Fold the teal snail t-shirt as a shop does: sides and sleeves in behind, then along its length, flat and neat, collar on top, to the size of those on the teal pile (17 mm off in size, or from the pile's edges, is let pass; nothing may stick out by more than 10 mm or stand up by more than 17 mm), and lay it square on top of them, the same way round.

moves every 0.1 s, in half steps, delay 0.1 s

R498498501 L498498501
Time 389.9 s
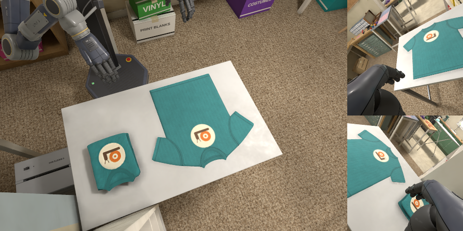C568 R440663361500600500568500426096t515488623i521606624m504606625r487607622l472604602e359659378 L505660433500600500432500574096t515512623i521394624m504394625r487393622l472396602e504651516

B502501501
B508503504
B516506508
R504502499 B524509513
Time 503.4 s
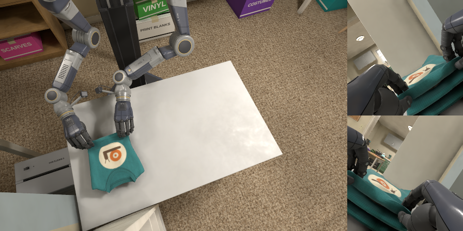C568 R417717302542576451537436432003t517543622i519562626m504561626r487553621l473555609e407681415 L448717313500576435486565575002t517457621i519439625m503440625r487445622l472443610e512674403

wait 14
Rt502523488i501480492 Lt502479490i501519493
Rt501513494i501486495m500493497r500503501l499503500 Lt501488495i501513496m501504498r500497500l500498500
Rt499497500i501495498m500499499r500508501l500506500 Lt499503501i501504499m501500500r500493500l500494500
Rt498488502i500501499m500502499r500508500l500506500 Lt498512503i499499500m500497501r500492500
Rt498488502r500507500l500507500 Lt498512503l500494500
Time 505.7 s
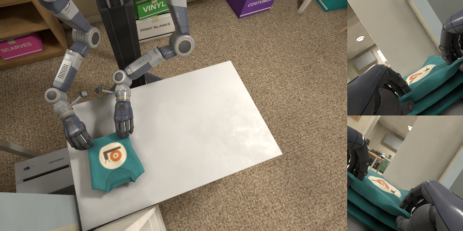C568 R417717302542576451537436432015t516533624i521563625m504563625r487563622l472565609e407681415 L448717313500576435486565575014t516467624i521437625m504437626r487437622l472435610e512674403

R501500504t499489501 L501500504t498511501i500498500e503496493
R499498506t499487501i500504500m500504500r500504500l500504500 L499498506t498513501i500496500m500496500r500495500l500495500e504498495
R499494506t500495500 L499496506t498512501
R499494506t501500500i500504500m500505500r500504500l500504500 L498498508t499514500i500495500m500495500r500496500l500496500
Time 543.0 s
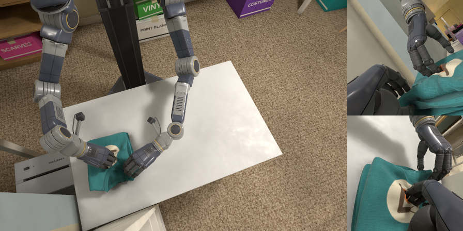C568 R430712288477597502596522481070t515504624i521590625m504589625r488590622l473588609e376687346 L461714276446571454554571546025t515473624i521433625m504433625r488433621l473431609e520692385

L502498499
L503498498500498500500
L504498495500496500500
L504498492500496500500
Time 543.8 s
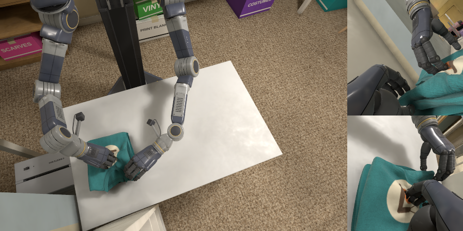C568 R430713288477597502596522482070t515504624i521589625m504589625r488590622l473588609e376687346 L463713273448571452552571549025t515473624i521433625m504432625r488433621l473430609e519691384

L505498489500494500500
L505498489499494498500e499492491
L507498488499494498500e499492491
L508498490500494500500e496494493
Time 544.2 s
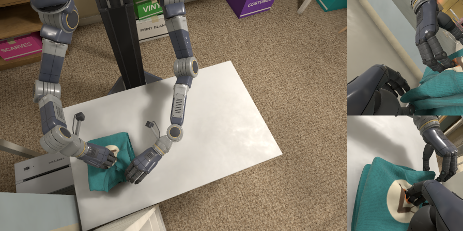C568 R430713288477597502596522482070t515504624i521589625m504589625r488590622l473588609e376687346 L464714270450571450550570551025t515473624i521433625m504432625r488433621l473430609e518690382

Ri500501500 L507496493498496501500e494494494
L506498494498496501500
L504498495
L505498497500498500500
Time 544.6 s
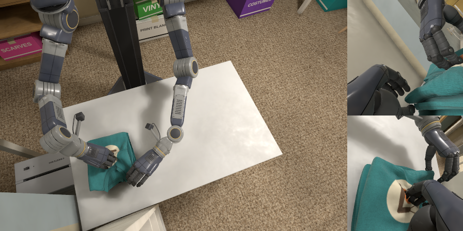C568 R430712288477597502596522482070t515504624i521590625m504589625r488590622l473588609e376687346 L465714267452571448547571552025t515473624i521433625m504432625r488433621l473430609e517689381

hold
L507498503
L509496503
L513494506
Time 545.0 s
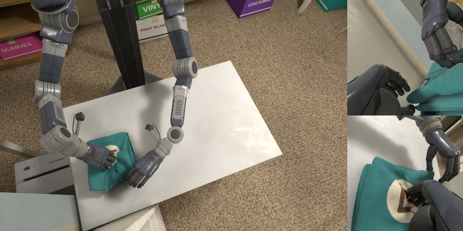C568 R430713288477597502596522482070t515504624i521590625m504589625r488590622l473588609e376687346 L466714266453571448547571553025t515473624i521433625m504432625r488433621l473430609e517689381

L514494507
L516494506
L517494508
L517494508
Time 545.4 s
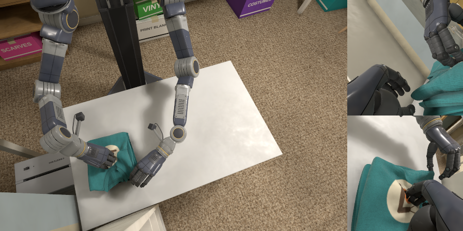C568 R430712288477597502596522482070t515504624i521590625m504589625r488590622l473588609e376687346 L469713267453571447547571553025t515473624i521433625m504432625r488433621l473430609e519689382

L517494508
L517492508
L514494507
L512496507
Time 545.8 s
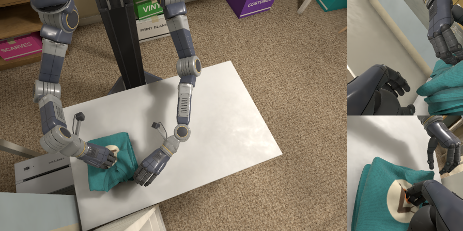C568 R430712288477597502596522482070t515504624i521590625m504589625r488590622l473588609e376687346 L473712268453571447547571553025t515473624i521433625m504432625r488433621l473430609e521690383

L512496507
L509494506
L505496504
L502498503
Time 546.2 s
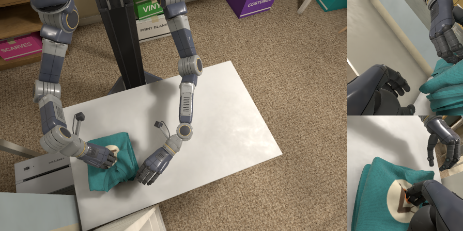C568 R430712288477597502596522482070t515504624i521590625m504589625r488590622l473588609e376687346 L475711269453571447547571553025t515473624i521433625m504432625r488433621l473430609e523690384

hold
hold
R501492502
R501486502t500501500i500499500r500498500l500501500
R501482504t500505500i500497500m500499500r500494500l500498500
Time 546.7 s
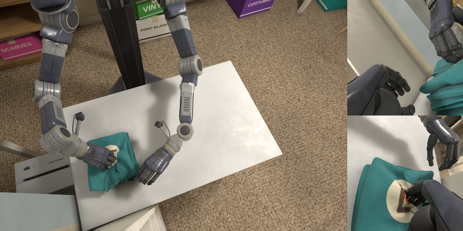C568 R430712288477597502596522482070t515504624i521590625m504589625r488589622l473588609e376687346 L476711269453571447547571553025t515473624i521433625m504432625r488433621l473430609e523690384

R501480504t500502500m500498500r500498500l500501500
R501476502t500506500i500497500r500496500l500497500
R501474502t500501500m500497500r500501500l500501500
R498474501t500504500i500498500m500499500r500496500l500496500
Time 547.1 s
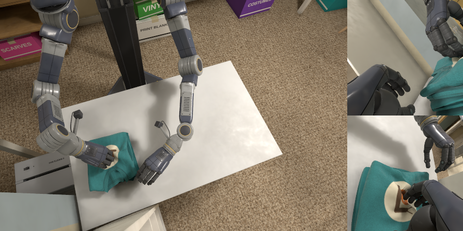C568 R430707288477597501596523482063t515509625i521586625m504588625r488585622l473587610e376686345 L476711269453571447547571553025t515473624i521433625m504432625r488433621l473430609e523690384

R497474499t500499500m500498500r500501500l500501500
R491472494
R486472490t500499500m500499500r500499500l500500499
R483472485t500505500i500497500m500499500r500499500l500499500
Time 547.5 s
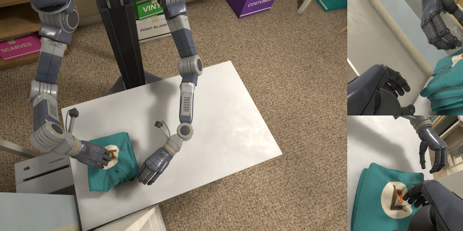C568 R429701287477597502596523482061t515509625i521585625m504586625r488585622l473588610e376683342 L476711269453571447547571553025t515473624i521433625m504432625r488433621l473430609e523690384

R480476484t500502500m500497500r500498500
R480482484t500507500i500496500l500499500
R481488486499500498500t500501500i500498500m500497500r500498500l500498500
R484490487498500494500t500504500i500497500l500498500
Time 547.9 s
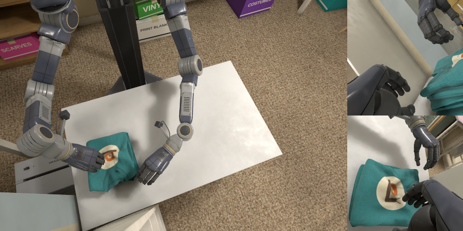C568 R424697283478597502596522482054t515514625i521582625m504583626r488583622l473585610e375679340 L476711269453571447547571553025t515473624i521433625m504432625r488433621l473430609e523690384

R483490485499500491500t500499500i501500500r500498500l500498500
R481490486498502489500t500504500i500498500m500499500
R482492488498502487500t500499500i500499500r500498500l500498500
R485494488497500485500t500504500i500497500m500498500r500498500
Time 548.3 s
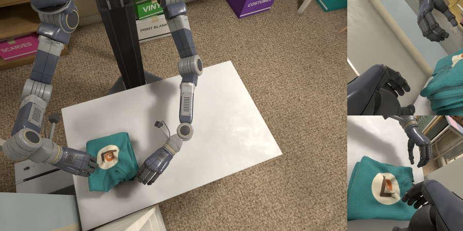C568 R420695279485599501597515481050t515516625i521580625m504582626r488581622l473583610e374678340 L476711269453571447547571553025t515473624i521433625m504432625r488433621l473430609e523690384

R484494487496500483500t499500500i500498500m500496500r500497500l500499500
R485494488498502482500t500504500i500498500m500499500l500498500
R485496488498502482500t500500499m500497500r500498500
R486496490498500482500t500504500i500498500m500499500l500498500
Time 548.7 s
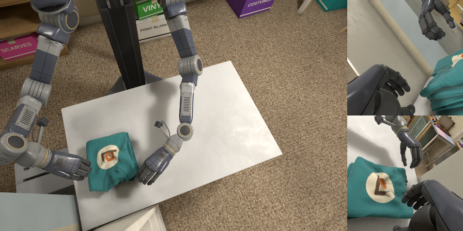C568 R417694275498600499598502480046t515518625i521578625m504579626r488578622l473581610e372679341 L475711269453571447547571553025t515473624i521433625m504432625r488433621l473430609e523690384

R487496492496500483500t500500499m500497500r500498500l500498500
R488498493497502485500t500504500i500498500m500499500
R491498494498502487500t500500501i500498500m500497500r500497500
R494498494498500487500t500504500i500498500m500499500r500498500l500498500
